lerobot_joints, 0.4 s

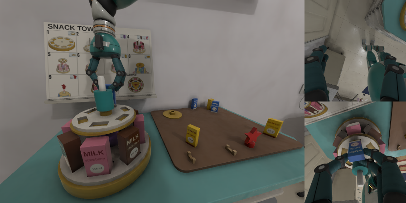R joints 124 45 -117 74 136 -72 162, 533 -120 211, -11 10 -99, -57 -82 -2, 24, tips 0 -22 145, 12 25 147, -12 15 145. L joints 93 102 -52 126 -61 101 -38, 312 325 322, 0 0 -100, 0 -100 0, 126, tips 0 75 145, 12 -74 147, -12 -74 147. Torso joints 471. Base. Head -35 18. Camera 184 -53 266, 78 -54 -31, -57 -82 0
{"right_j1.pos": 123.8, "right_j2.pos": 45.1, "right_j3.pos": -116.5, "right_j4.pos": 73.9, "right_j5.pos": 136.1, "right_j6.pos": -72.1, "right_j7.pos": 161.5, "right_grip.pos": 19, "right_thumb_x.pos": 0.0, "right_thumb_y.pos": -21.7, "right_thumb_z.pos": 144.8, "right_index_x.pos": 11.5, "right_index_y.pos": 24.7, "right_index_z.pos": 146.7, "right_middle_x.pos": -11.5, "right_middle_y.pos": 14.7, "right_middle_z.pos": 144.6, "left_j1.pos": 92.6, "left_j2.pos": 102.4, "left_j3.pos": -52.0, "left_j4.pos": 126.1, "left_j5.pos": -60.6, "left_j6.pos": 101.0, "left_j7.pos": -38.5, "left_grip.pos": 100, "left_thumb_x.pos": 0.0, "left_thumb_y.pos": 75.1, "left_thumb_z.pos": 145.4, "left_index_x.pos": 11.5, "left_index_y.pos": -74.1, "left_index_z.pos": 146.5, "left_middle_x.pos": -11.5, "left_middle_y.pos": -74.1, "left_middle_z.pos": 146.5, "t1.pos": 470.7, "forward.pos": 0.0, "left.pos": 0.0, "turn_left.pos": 0.0, "pan.pos": -34.8, "tilt.pos": 18.0}

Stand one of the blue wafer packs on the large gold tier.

{"right_j1.pos": 126.9, "right_j2.pos": 48.9, "right_j3.pos": -118.3, "right_j4.pos": 84.8, "right_j5.pos": 130.6, "right_j6.pos": -62.5, "right_j7.pos": 167.0, "right_grip.pos": 8, "right_thumb_x.pos": 0.0, "right_thumb_y.pos": -13.4, "right_thumb_z.pos": 141.9, "right_index_x.pos": 11.5, "right_index_y.pos": 10.0, "right_index_z.pos": 141.9, "right_middle_x.pos": -11.5, "right_middle_y.pos": 14.2, "right_middle_z.pos": 144.5, "left_j1.pos": 92.7, "left_j2.pos": 102.3, "left_j3.pos": -52.0, "left_j4.pos": 126.1, "left_j5.pos": -60.6, "left_j6.pos": 101.1, "left_j7.pos": -38.5, "left_grip.pos": 100, "left_thumb_x.pos": 0.0, "left_thumb_y.pos": 75.1, "left_thumb_z.pos": 145.4, "left_index_x.pos": 11.5, "left_index_y.pos": -74.1, "left_index_z.pos": 146.5, "left_middle_x.pos": -11.5, "left_middle_y.pos": -74.1, "left_middle_z.pos": 146.5, "t1.pos": 470.6, "forward.pos": -0.1, "left.pos": 0.0, "turn_left.pos": 0.0, "pan.pos": -34.7, "tilt.pos": 18.0}
